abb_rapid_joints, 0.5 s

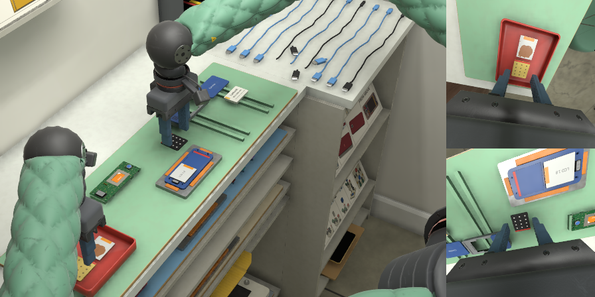R joints 103 17 -99 99 -79 83 -109, 711 121 39, 0 0 -100, -16 99 0, 48. L joints 126 79 -119 123 98 -92 -36, 594 464 60, 0 0 -100, -98 -21 0, 43. Torso joints 458. Camera -62 828 901, 51 -56 -66, -74 -67 0
T_ROB_R: MoveAbsJ [103.2,17.2,-98.5,99.3,-78.7,83.4,-108.7], vmax, fine, tool0;
T_ROB_R: g_MoveTo 47.9;
T_ROB_L: MoveAbsJ [125.7,79.0,-118.7,122.6,98.4,-91.7,-35.9], vmax, fine, tool0;
T_ROB_L: g_MoveTo 42.9;
Set_torso [458.2];

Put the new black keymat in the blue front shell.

T_ROB_R: MoveAbsJ [102.3,17.3,-99.1,99.7,-79.6,82.6,-108.1], vmax, fine, tool0;
